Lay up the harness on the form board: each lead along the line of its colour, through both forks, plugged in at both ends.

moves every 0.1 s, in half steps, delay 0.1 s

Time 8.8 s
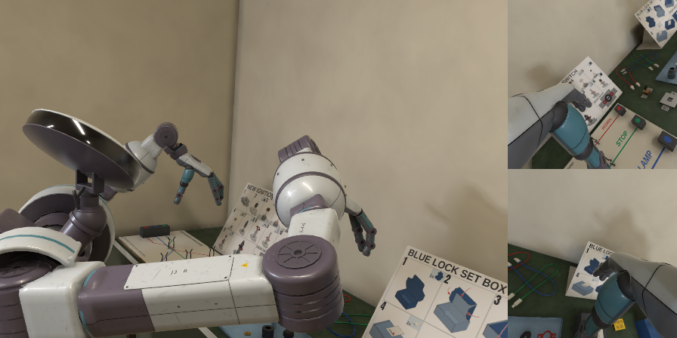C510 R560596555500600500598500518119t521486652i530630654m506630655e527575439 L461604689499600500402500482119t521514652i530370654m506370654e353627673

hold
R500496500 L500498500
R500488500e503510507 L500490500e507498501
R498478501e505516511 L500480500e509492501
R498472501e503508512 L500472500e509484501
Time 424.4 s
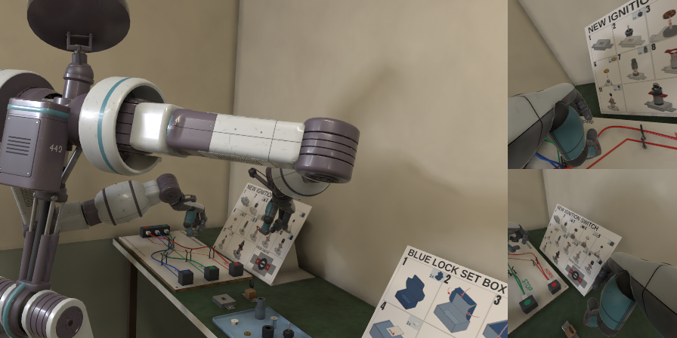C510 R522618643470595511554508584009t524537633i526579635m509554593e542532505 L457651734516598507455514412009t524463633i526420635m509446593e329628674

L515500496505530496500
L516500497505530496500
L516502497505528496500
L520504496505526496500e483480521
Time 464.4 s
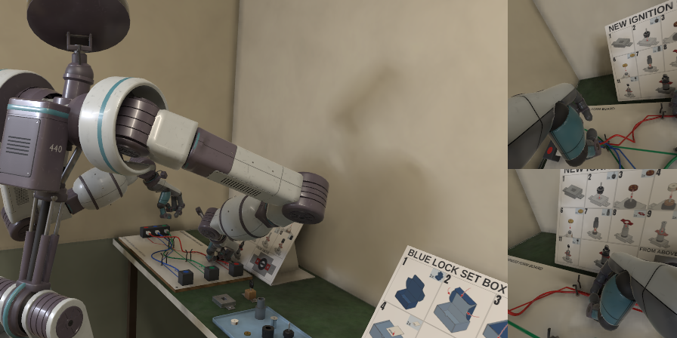C510 R478665706464585538581509557000t524548634i528565636m509556579e542575587 L429637740514598490448499415009t524462633i526420636m508446593e313626672

L487492501495512489500
L488492503496510491500
L492494501497506493500
hold
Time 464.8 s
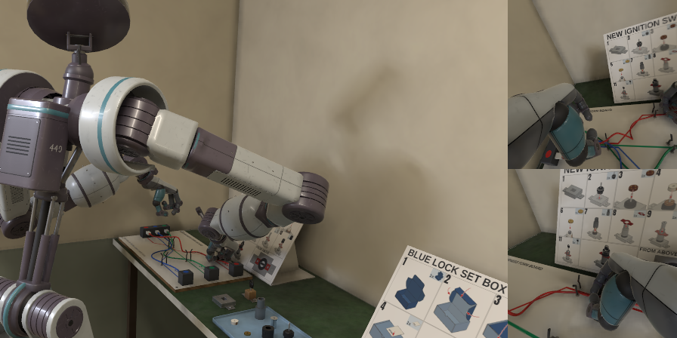C510 R478665706464585538581509557000t524548634i528565636m509556579e542575587 L427635740520597486441500419009t524462633i526420636m508446593e308625672

hold
hold
hold
hold
L504504498502504504500i500501499
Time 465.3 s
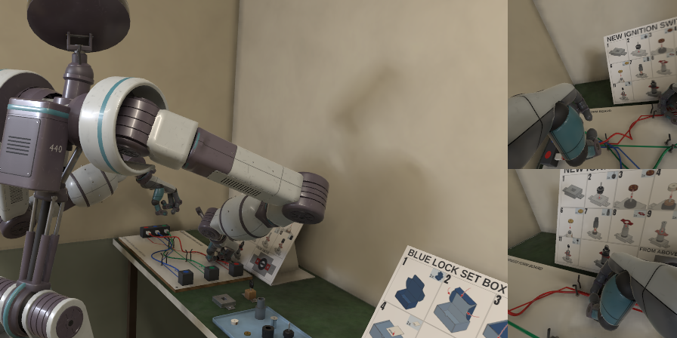C510 R478665706464585538581509557000t524548634i528565636m509556579e542575587 L427635740521597485441500419009t524462633i526420636m508446593e308625671

L508508494506510508500t500498500i500503499m500500499
L513512490512514512500t500501500i500501500m501500500
L516514487514518513500t500498499i500502499m500500499
L517516484515520515500t500500501i500500501m500500501
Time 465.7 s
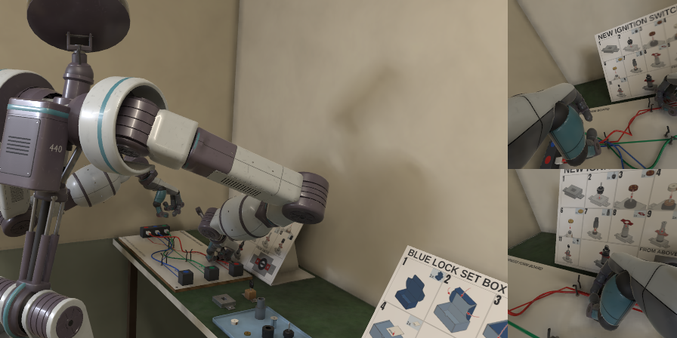C510 R478665706464585538581509557000t524548634i528565636m509556579e542575587 L429637738512599491433501426008t524462633i526422635m509446592e309623674

L517516484517522514500t500500501
L519518483516522513500
L516520482516520513500
L516520482518520512500
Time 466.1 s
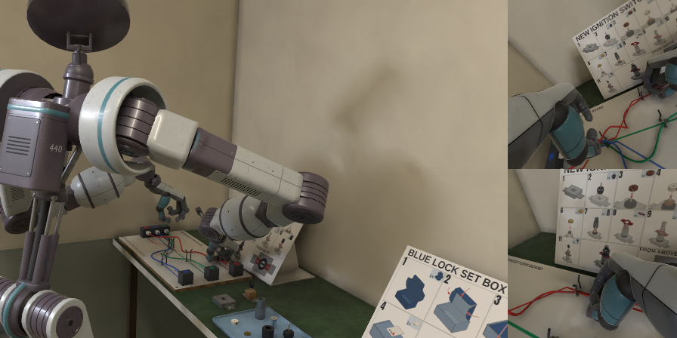C510 R478665706464585538581509557000t524548634i528565636m509556579e542575587 L432642734500600504421502439008t524462634i526422636m509446593e310622676

L517520484517520510500
L519522483517518508500
L517522484517518508500
L516524482517518508500
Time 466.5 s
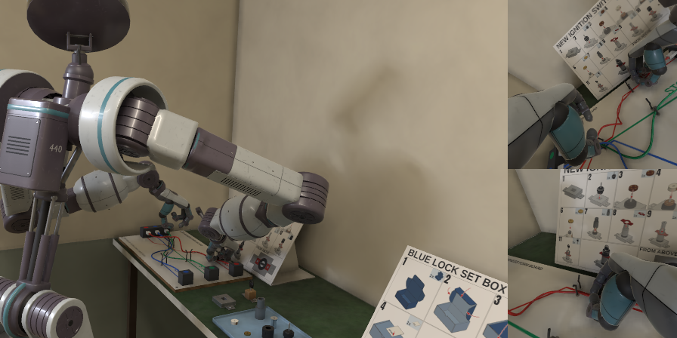C510 R478665706464585538581509557000t524548634i528565636m509556579e542575587 L435646732495599516414503450008t524462634i526422636m509446593e311622676

L516526482515516504500
L515528485511510504500
L512524488508506503500
L508514492
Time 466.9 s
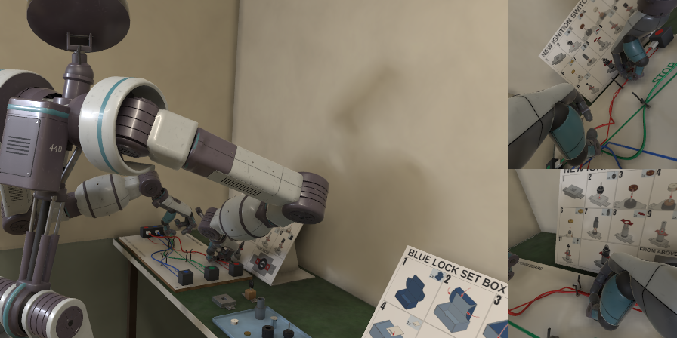C510 R478665706464585538581509557000t524548634i528565636m509556579e542575587 L439651729493597525409504458008t524462634i526422636m509446593e312623675

hold
hold
L498514501
L501526502
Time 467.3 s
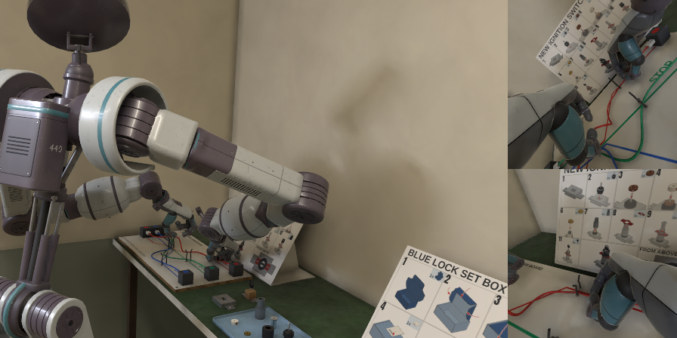C510 R478665706464585538581509557000t524548634i528565636m509556579e542575587 L439654729493596525409504458008t524462634i526422636m509446593e312624674

L500528500
L500522500
hold
L500504500
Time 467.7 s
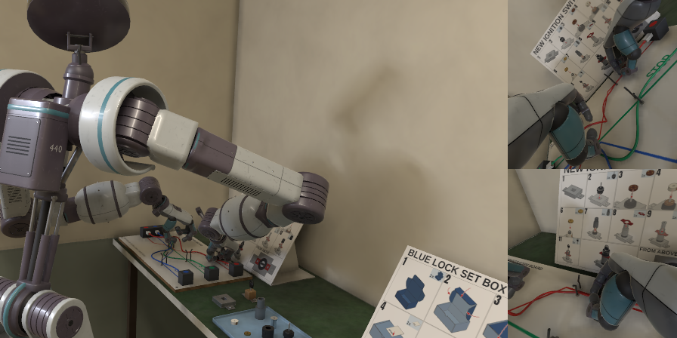C510 R478665706464585538581509557000t524548634i528565636m509556579e542575587 L439658729493596525409504458008t524462634i526422636m509446593e311625673

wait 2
Lt500498500i500502500
Lt500495500i501506500
hold
Lt500496500i501506500
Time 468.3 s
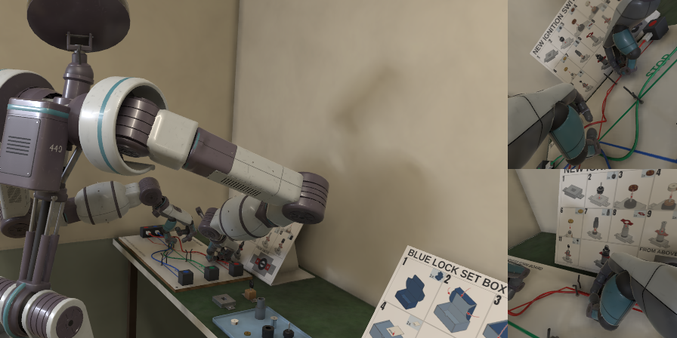C510 R478665706464585538581509557000t524548634i528565636m509556579e542575587 L439658729493596525409504458001t524458634i527427636m509446593e311625673

Lt500497500i501506500
Lt500497500i500506500
Lt500496499i500506499
Lt500496500i501505499
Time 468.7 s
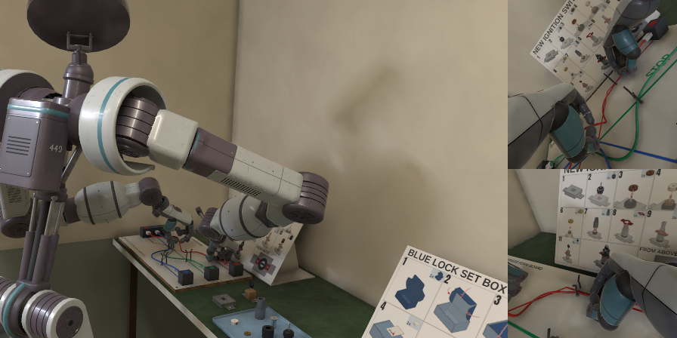C510 R478665706464585538581509557000t524548634i528565636m509556579e542575587 L439658729493596525409504458000t524455634i527433636m509446593e311625673

Lt500495499i501505498
hold
Lt500498498i500503498
Lt500496497i501505497m500500497
Lt500494497i501507496m500501496
hold
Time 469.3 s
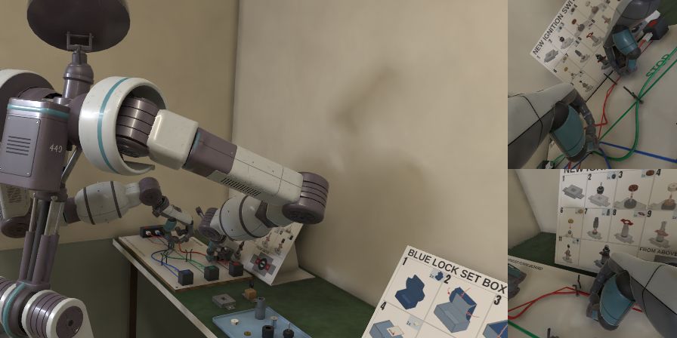C510 R478665706464585538581509557000t524548634i528565636m509556579e542575587 L439658729493596525409504458000t525453633i528435636m509446591e311625673

Lt500493497m500500496
Lm500500496
Lm500500496
Lm500500496
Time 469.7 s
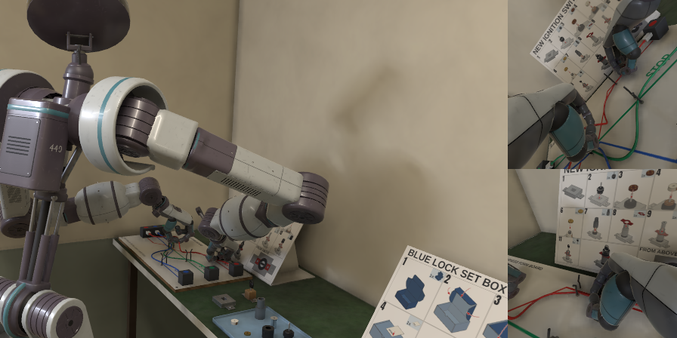C510 R478665706464585538581509557000t524548634i528565636m509556579e542575587 L439658729493596525409504458000t525452633i528435636m509446586e311625673

Lm500500496
Lm500500496
Lm500500496
Lm500499497
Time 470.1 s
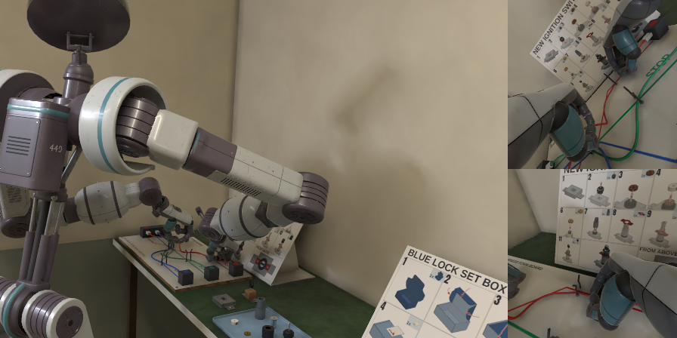C510 R478665706464585538581509557000t524548634i528565636m509556579e542575587 L439658729493596525409504458000t525452633i528435636m509446581e311625673

hold
Lm500498499
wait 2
L500506500497498499500
L500510500497494499500
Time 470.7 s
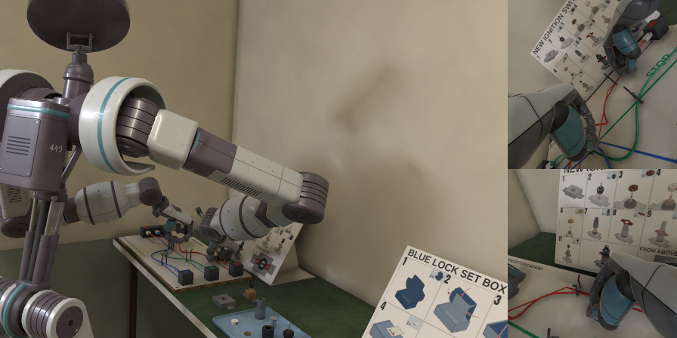C510 R478665706464585538581509557000t524548634i528565636m509556579e542575587 L439658729493597525410504458000t525452633i528435636m509444578e311625673

L502512499497490499500
L502510499497490499500
L502512499497492499500
L500512500500492500500
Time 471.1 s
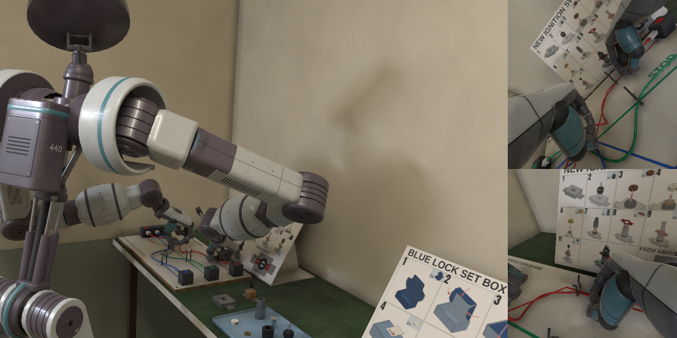C510 R478665706464585538581509557000t524548634i528565636m509556579e542575587 L439660728492597522413504452000t525452633i528435636m509444578e313627670

L499510498500490500500
L500510500497490499500
L502510499497492499500
L502510499499492498500
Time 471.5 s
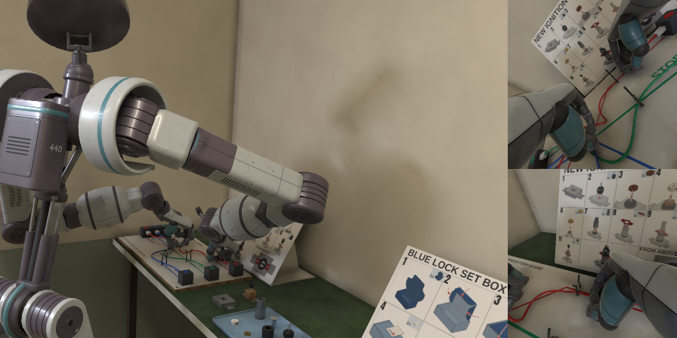C510 R478665706464585538581509557000t524548634i528565636m509556579e542575587 L439662728491598520416504446000t525452633i528435636m509444578e315629668

L500510500499492498500
L500508500497492499500
L501508502498492501500
L501508502500492500500
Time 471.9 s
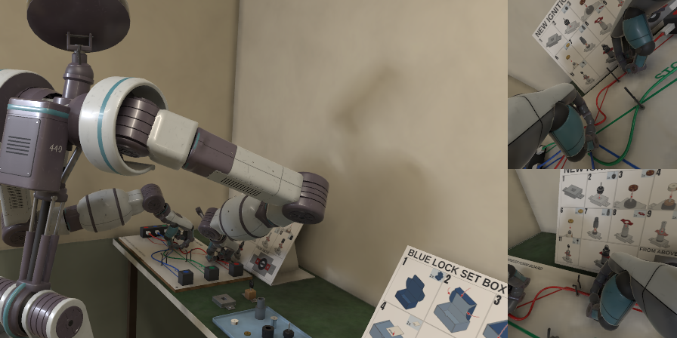C510 R478665706464585538581509557000t524548634i528565636m509556579e542575587 L439664728491598518420504441000t525452633i528435636m509444578e316631666

L501508502499492498500
L500504500499492498500
L500502500
hold
